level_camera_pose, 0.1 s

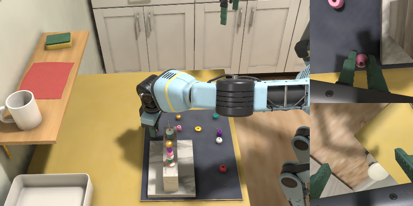R 235 677 1184, 0 100 0, -50 0 -87, 110. L -67 936 841, -1 100 2, -34 1 -94, 19. Camera 974, -5 69 73, 100 7 0
R559669546500600500450500413110 L483734460499600502466501406019

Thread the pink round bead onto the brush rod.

L484723460499600502466501406000
